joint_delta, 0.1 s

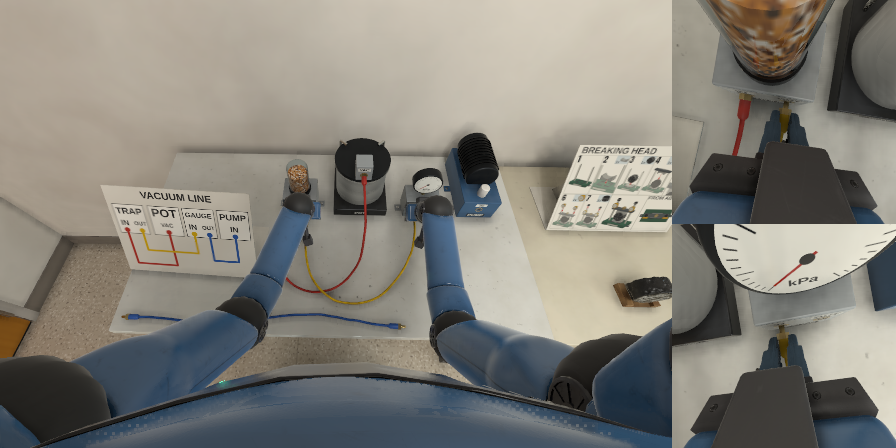R joints 7 13 74 3 -58 -4, 618 -273 60, 49 -2 -87, -6 -100 -1, 14. L joints -17 20 64 -8 -56 17, 637 70 60, 48 -3 -88, -6 -100 0, 14. Torso joints 838. Base. Camera 96 -2 898, 51 -2 -86, -3 -100 0

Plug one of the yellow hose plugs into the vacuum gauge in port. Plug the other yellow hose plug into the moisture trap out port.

R500513481501507499486 L502512481500509499486 B500500500
